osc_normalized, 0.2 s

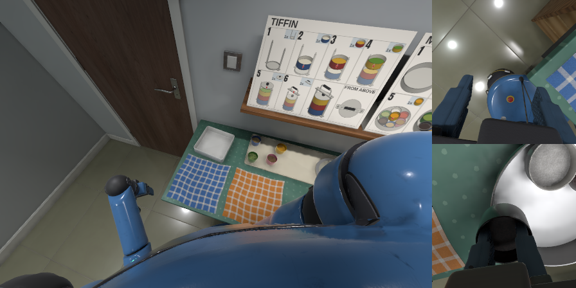R 81 -472 99, 0 0 -100, -65 -76 0, 27. L 398 255 105, 15 0 -99, 0 -100 0, 70. Base. Camera 99 -20 852, 53 -16 -83, -28 -96 0

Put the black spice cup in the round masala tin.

[0.000, 0.000, 0.000, 0.000, 0.000, 0.000, 0.36, 0.000, 0.000, 0.000, 0.000, 0.000, 0.000, -0.49, 0.010, 0.010, -0.007]
